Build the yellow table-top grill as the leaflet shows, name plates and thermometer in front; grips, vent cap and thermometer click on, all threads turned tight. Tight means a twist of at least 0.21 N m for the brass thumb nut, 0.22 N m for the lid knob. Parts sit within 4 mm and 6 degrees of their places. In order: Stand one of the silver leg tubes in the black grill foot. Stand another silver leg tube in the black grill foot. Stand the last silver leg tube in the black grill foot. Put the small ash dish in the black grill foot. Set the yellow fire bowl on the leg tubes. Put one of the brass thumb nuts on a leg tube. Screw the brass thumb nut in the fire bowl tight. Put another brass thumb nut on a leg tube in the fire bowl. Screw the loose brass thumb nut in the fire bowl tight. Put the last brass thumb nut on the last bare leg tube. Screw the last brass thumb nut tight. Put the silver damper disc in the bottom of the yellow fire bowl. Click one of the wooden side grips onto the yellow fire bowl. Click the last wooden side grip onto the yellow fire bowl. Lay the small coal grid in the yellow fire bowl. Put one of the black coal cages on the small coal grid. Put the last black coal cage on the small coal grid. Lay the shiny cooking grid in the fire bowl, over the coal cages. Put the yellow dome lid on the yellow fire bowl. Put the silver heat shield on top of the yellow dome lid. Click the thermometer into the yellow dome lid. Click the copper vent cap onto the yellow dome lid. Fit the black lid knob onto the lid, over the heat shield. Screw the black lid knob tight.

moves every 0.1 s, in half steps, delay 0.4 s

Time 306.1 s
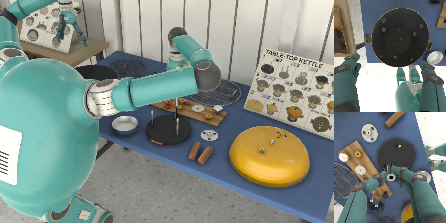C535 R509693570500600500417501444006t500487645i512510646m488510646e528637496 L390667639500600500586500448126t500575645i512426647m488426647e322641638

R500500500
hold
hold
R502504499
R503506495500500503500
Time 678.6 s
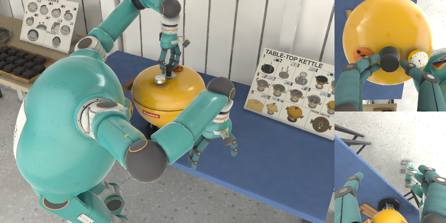C535 R532682454500600500406500466122t500430646i512569646m488569647e485633398 L500666570496600499455497411045t500532646i512470647m488470647e469618636

L500500500504390500500e485476492
L502500500504390502500
L502500500504392502500
L500500500506390503500e485474490
L500500502506390501500
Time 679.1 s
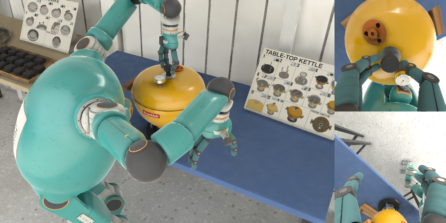C535 R532682454500600500406500466122t500430646i512569646m488569647e485633398 L500666570496600499554501416045t500532646i512469647m488470647e465612635

L500500502504390500500e492490497
L500500502504390502500
L500500502504390502500e500502502
L500500500504390500500
L500500500504392500500e500502502
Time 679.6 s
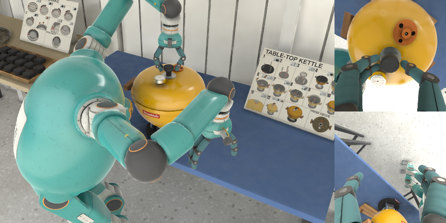C535 R532681454500600500406500466122t500430646i512569646m488569647e485633398 L500666570496600499600504504045t500532646i512469647m488470647e461606633

L498500500504392502500
L498500502504390502500
L498500500504396500500
L500500500504436500500
L500500500
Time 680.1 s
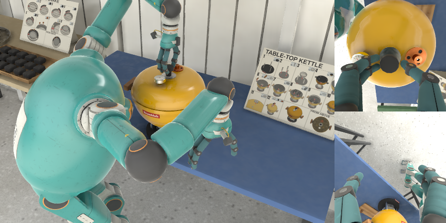C535 R532681454500600500406500466122t500430646i512569646m488569647e485633398 L500665570496600499547503588045t500532646i512469647m488470647e461605633

hold
L500500500500500500500
hold
Lt500495500i500504500m500504500
L500500500500502500500t500494500i500505500m500505500
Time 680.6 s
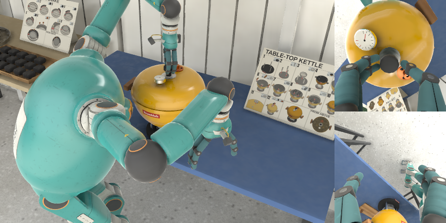C535 R532681454500600500406500466122t500430646i512569646m488569647e485633398 L500666571496600499479500598045t500532646i512469647m488470647e459603631

L500500500500504500500t500494500i500505500m500505500
L500500500500506500500t500494500i500505500m500501500
L500500500498510500500t500498500i500501500m500501500
L500500500498520500500t500493498i500504499m500505499
L500500500498534500500t500488495i500509497m500510497
L500500500498562500500t500484494i500512496m500513496e506510505
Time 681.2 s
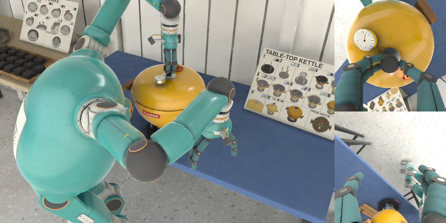C535 R532682454500600500406500466122t500430646i512569646m488569647e485633398 L500666570496600499481500598037t500527646i512473647m488473647e459603631

L502500500496592500500t500485495i500511497
L502500500496606498500i500511497
L500500498496608498500e513518507
L500500498496608500500
L500500498496608500500
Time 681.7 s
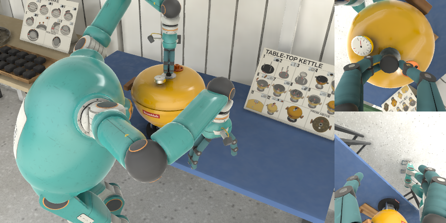C535 R532682454500600500406500466122t500430646i512569646m488569647e485633398 L500666571496600499510502599033t500525645i512475646m488474646e460604632

L498500498496608500500
L498500498496608500500e512518505
L498500498494606499500
L498500498494606499500
L496498500496608500500
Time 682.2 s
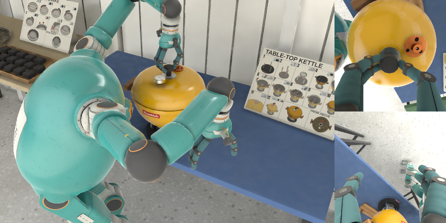C535 R532682454500600500406500466122t500430646i512569646m488569647e485633398 L500666570496600499590504544033t500525645i512475646m488474646e464611635

L496500500496608500500e512518503
L496500500496608500500
L496498500496608500500
L496500500496608500500e514522501
L496500502496608498500
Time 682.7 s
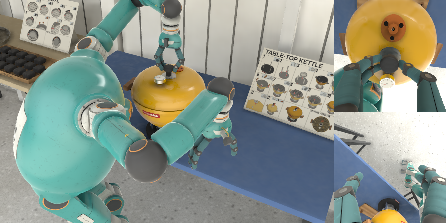C535 R532682454500600500406500466122t500430646i512569646m488569647e485633398 L500666570496600499585503447033t500525645i512475646m488475646e468617636

L496498502496608498500
L496498502496608500500e514522499
L498500502496608500500
L498500502496608500500
L498498504496608500500e506512501
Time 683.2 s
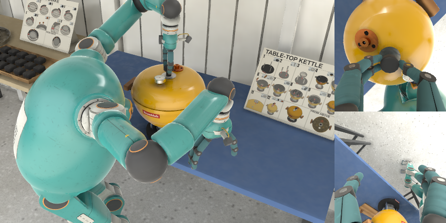C535 R532682454500600500406500466122t500430646i512569646m488569647e485633398 L500666570496600499499499400033t500525646i512475646m488475646e472623637

L498500504496608500500e498500502
L498500504496608500500e496496502
L498498504496608500500e498502504
L500500504496608500500e498500502
L500500504496608500500e498500502
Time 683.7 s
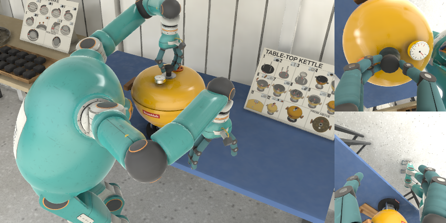C535 R532682454500600500406500466122t500430646i512569646m488569647e485633398 L500666570496600499414496449033t500526646i512476646m488475646e475629637

L500498504496608500500
L500498504498600500500
L500500502498562500500e508514499
L500500502500522500500
hold
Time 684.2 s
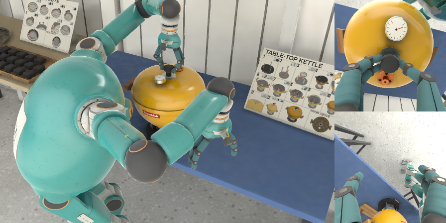C535 R532682454500600500406500466122t500430646i512569646m488569647e485633398 L500666570496600499407497537033t500525646i512475646m488475646e475629637

hold
L500498502500492500500t500488496i500508498m500509498
L500498502500478500500t500496499i500503500m500503500
L500500500502442502500t500501500i500499500m500499500
L500500500504408502500t500502500i500498500m500498500e488474499
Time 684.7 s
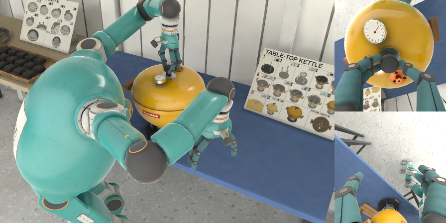C535 R532681454500600500406500466122t500430646i512569646m488569647e485634398 L500666570496600499443499582033t500525646i512475646m488474646e476632637

L500500500506392503500t500503500i500497500m500497500
L500500500504390502500t500504500i500496500m500497500e484472500
L500502498504390502500m500499500
L500498498504390500500t500503500i500499500m500499500e482470498
L500500498504390500500
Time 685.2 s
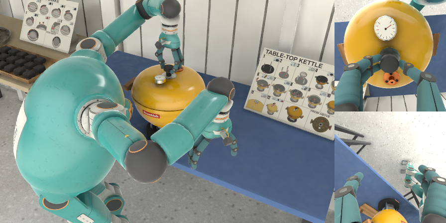C535 R532681454500600500406500466122t500430646i512569646m488569647e485633398 L500666570496600499415497553037t500527646i512473647m488472646e475629637

L498500498504390500500
L500500500504390502500e486476497
L502500500504390502500
L502498498504390500500
L500500500504390500500e486478495
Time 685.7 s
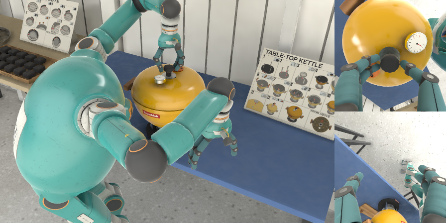C535 R532682454500600500406500466122t500430646i512569646m488569647e485633398 L500666570496600499412496453044t500531646i512470647m488470647e471622637

L500500500504390502500
L502500500504392502500e485474492
L502500500504390502500
L500500500506390501500
L500500502506390501500e487476491
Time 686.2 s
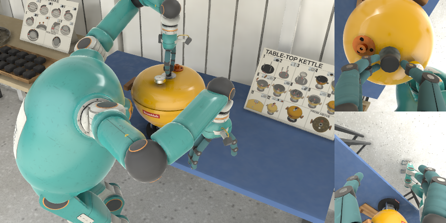C535 R532682454500600500406500466122t500430646i512569646m488569647e485633398 L500666570496600499496499400044t500531646i512470647m488470647e467616636

L500500500504392502500
L500500500504390502500
L502500502504390500500
L502500502504390500500
L500500502504390502500e494492495
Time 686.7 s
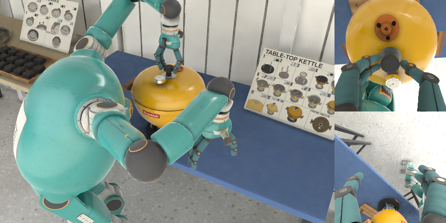C535 R532681454500600500406500466122t500430646i512569646m488569647e485633398 L500666570496600499578503437044t500531646i512470647m488470647e464609634

L498500500504390502500e500502500
L498500502506390501500e502504502
L500500502506392501500
L500500500504390502500
L498500500504390502500
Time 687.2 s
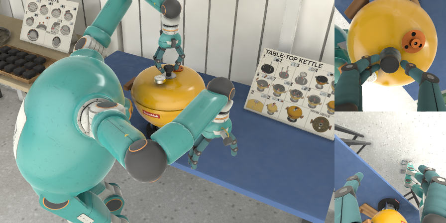C535 R532682454500600500406500466122t500430646i512569646m488569647e485633398 L500666570496600499589504545044t500531646i512470647m488470647e461605633

L498500500504398500500
L500500500502436500500
hold
L500500500500496500500
L500500500
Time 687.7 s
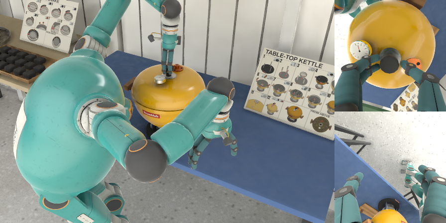C535 R532681454500600500406500466122t500430646i512569646m488569647e485633398 L500666571496600499507501600044t500531646i512470647m488470647e459603632

hold
L500500500500502500500t500495500i500504500m500504500
Lt500494500i500505500m500505500
L500500500500504500500t500494500i500505500m500505500
L500500500500508500500t500494500i500505500m500501500
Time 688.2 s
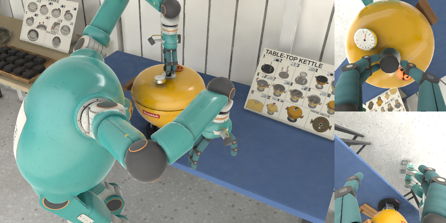C535 R532682454500600500406500466122t500430646i512569646m488569647e485633398 L500666571496600499478500598044t500531646i512470647m488470647e458602631

L500500500500510500500t500495498i500503499m500503499
L500500500500518500500t500485495i500511497m500511497
L500500500498532500500t500476490i500518494m500519494
L500500500496560500500t500474488i500521493m500521493
L502500500496586500500t500473488m500521493
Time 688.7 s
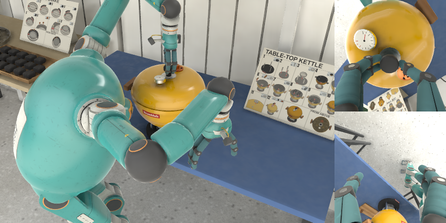C535 R532682454500600500406500466122t500430646i512569646m488569647e485633398 L500666571496600499481500598036t500526646i512474647m488473647e458602631

L502500498496596498500t500474489
L500498498496598498500i500521493m500522493e512516505
L500498498496598500500
L500500498496600500500
L498498498496600498500
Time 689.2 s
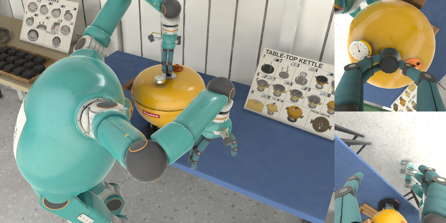C535 R532681454500600500406500466122t500430646i512569646m488569647e485633398 L500666571496600499526502597032t500524645i512475646m488474646e461605633

L498498498496598498500e510516505
L498500498496598500500
L496498498496598500500
L496498498496600500500e512518505
L496500500496600500500
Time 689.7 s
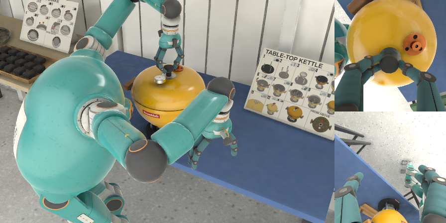C535 R532682454500600500406500466122t500430646i512569646m488569647e485633398 L500666570496600499593504536032t500524645i512475646m488474646e464611635

L496498500496598500500
L496498500496594500500e512518501
L496498500498572500500
L496498502498548500500
L496498502498538500500
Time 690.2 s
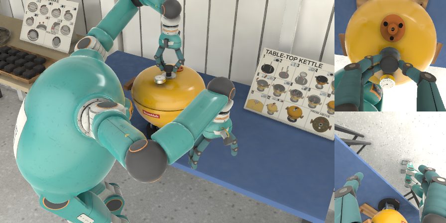C535 R532681454500600500406500466122t500430646i512569646m488569647e485633398 L501666570496600499585503447032t500524645i512475646m488475646e468616636

L498498502498536500500
L498498502498534500500
L498498502498534500500
L498498502500536500500e502502500
L498498502500536500500
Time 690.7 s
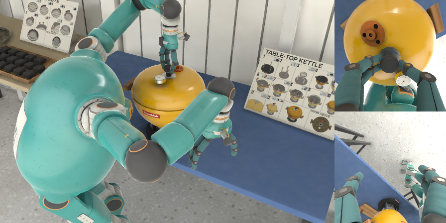C535 R532682454500600500406500466122t500430646i512569646m488569647e485633398 L500666570496600499538501408032t500524645i512476646m488475646e470620637

L498498502498534500500
L498498502498534502500
L498498502498536502500
L498498502498536500500
L498498502498534500500
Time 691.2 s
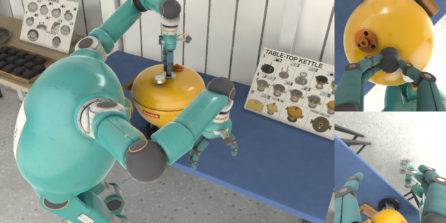C535 R532681454500600500406500466122t500430646i512569646m488569647e485633398 L500666570496600500505500400032t500525645i512476646m488475646e471622637

L498498502498534500500
L498498502498536500500e498502504
L498498502498536500500
L498498502498536502500
L498498502498536502500
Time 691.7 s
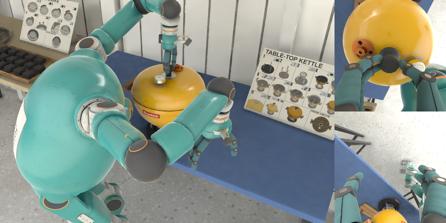C535 R532682454500600500406500466122t500430646i512569646m488569647e485633398 L500666570496600500475499403032t500525645i512476646m488475646e473624637

L498498502498534500500
L498498502498534500500i500519494
L498498502498526502500
L498498502498518502500
L500500500500498500500
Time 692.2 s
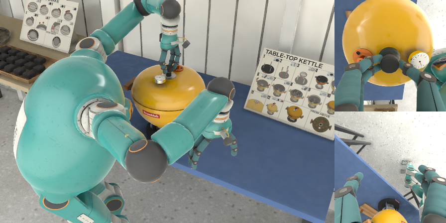C535 R532682454500600500406500466122t500430646i512569646m488569647e485633398 L500666570496600499442497419032t500525645i512476646m488475646e474626637

hold
hold
hold
hold
hold
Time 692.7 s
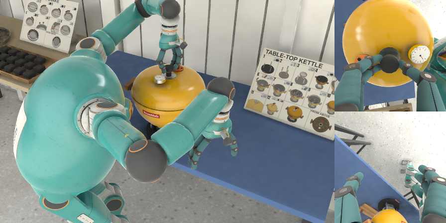C535 R532682454500600500406500466122t500430646i512569646m488569647e485633398 L500666570497600499429498430032t500525645i512476646m488475646e475628637

Lt500479492i500514496m500516495
Lt500493498i500505499m500506499
Lt500501500i500499500m500499500
Lt500502500i500498500m500498500
Lt500502500i500497500m500497500
Lt500503500i500496500m500496500
Lt500505500i500494500m500495500
Li500496501m500497500
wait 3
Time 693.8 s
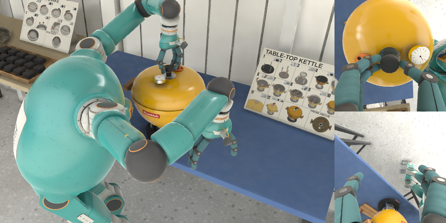C535 R532682454500600500406500466122t500430646i512569646m488569647e485633398 L500666570497600499430497429041t500529646i512472646m488471647e475628637

L500500500500492500500
L500500500500480500500
L500500500502446500500
L500500500504414500500
L500500500504400502500e486474499
L500500500502396502500
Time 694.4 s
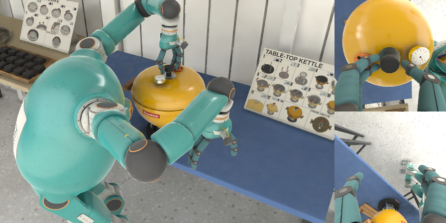C535 R532682454500600500406500466122t500430646i512569646m488569647e485633398 L500666570497600499433497426047t500533646i512468647m488469647e475628637

L502500500502396500500
L502500500504396500500e486476497
L502500500504396500500
L500500500502404500500
L500500500502442500500
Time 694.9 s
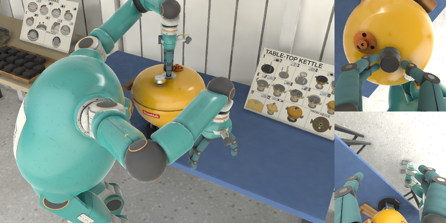C535 R532681454500600500406500466122t500430646i512569646m488569647e485633398 L500666570496600499501499400047t500533646i512468647m488469647e472623637

L500500500500478500500
hold
hold
L500498502t500495500i500505500m500504500
L502498504i500506500m500505500
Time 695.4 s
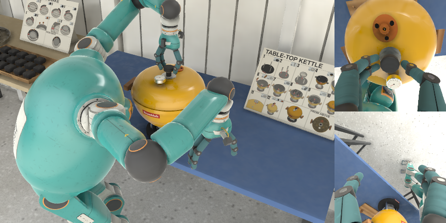C535 R532681454500600500406500466122t500430646i512569646m488569647e485633398 L500666570497600500576502435047t500533646i512468647m488469647e469618636

Lt500495500i500506500m500505500
Lt500495500i500506500m500505500
Lt500499500i500506500m500505500
Li500502500m500500499
L500502500t500489497i500508498m500507498
Lt500477492i500515495m500515496
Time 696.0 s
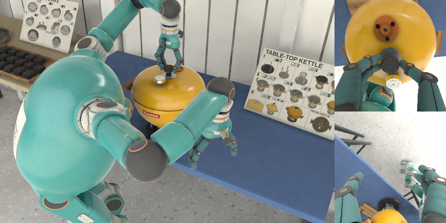C535 R532681454500600500406500466122t500430646i512569646m488569647e485633398 L500666570497600499576502435038t500528646i512473647m488473647e468618637

Lt500477491i500516494m500516495
Lt500480493i500515495m500515496
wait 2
L500494500
L500490500
L498490498500500500500t500479492i500516494m500516495
L499490494t500476491i500518494m500518494
Lt500474489i500520493m500520493
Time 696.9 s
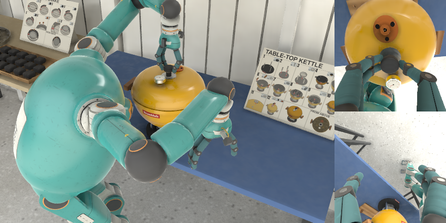C535 R532682454500600500406500466122t500430646i512569646m488569647e485633398 L500666570497600499576502435032t500526645i512477647m488475646e469618637

L500496498t500473488i500521492m500521492
L500500500
L500504500e496494500
L500502500
hold
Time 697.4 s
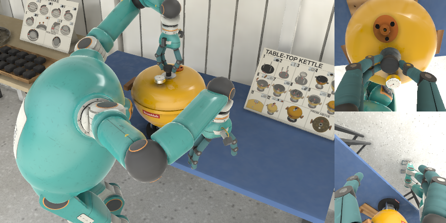C535 R532681454500600500406500466122t500430646i512569646m488569647e485633398 L500666570497600499576502435032t500525645i512477647m488475646e469618636

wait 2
Lt500480492i500516494m500516495
L500498500t500493498i500506499m500506499
Lt500501500i500499500m500499500
L500496500t500502500i500498500m500498500
L500482500t500503500i500497500m500497500
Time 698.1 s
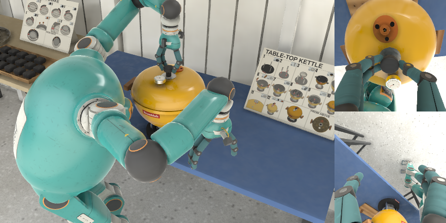C535 R532682454500600500406500466122t500430646i512569646m488569647e485633398 L500666570497600499576502435032t500525645i512477646m488475646e469617636

L500464502t500503500i500496500m500496500
L497454512t500507500i500491500m500493500
L493456527
L484472563
L476494598502500498500t500502500m500498500
L473516614
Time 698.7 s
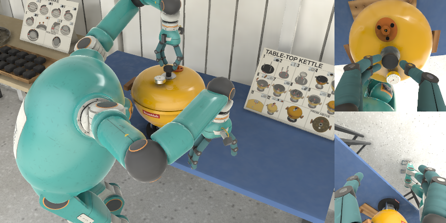C535 R532682454500600500406500466122t500430646i512569646m488569647e485633398 L500661570497600499576502435041t500530645i512472647m488471646e468616636

L473532612500500498500e408536561
L473544608e405536551
L474550604502500498500e408538541
L474556602e408536533
L476558598
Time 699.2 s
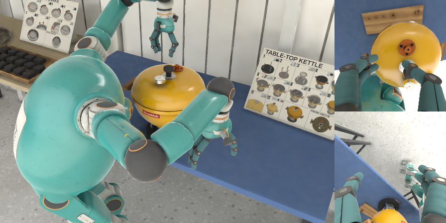C535 R532682454500600500406500466122t500430646i512569646m488569647e485633398 L495658592498600499576501435052t500535645i512466647m488466646e454619647

L477558592502500498500
L480556584
L484542565
L490526543
L496512520
